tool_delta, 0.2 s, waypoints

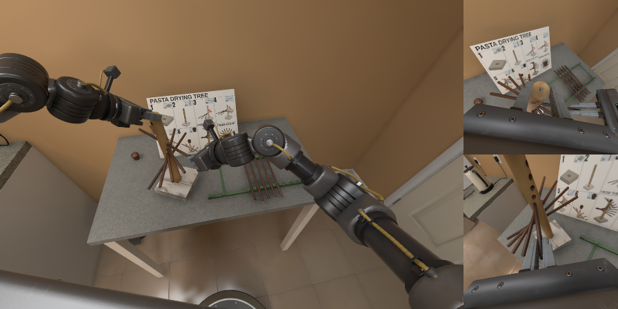R -130 476 411, -70 60 38, 55 12 83, 9. L -246 355 484, 42 64 64, 84 0 -55, 35. Base. Head 8 48. Camera 746, 0 74 67, 100 0 0

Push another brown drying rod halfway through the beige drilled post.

R507500508500501500491 L500501499500500500466 B500500500
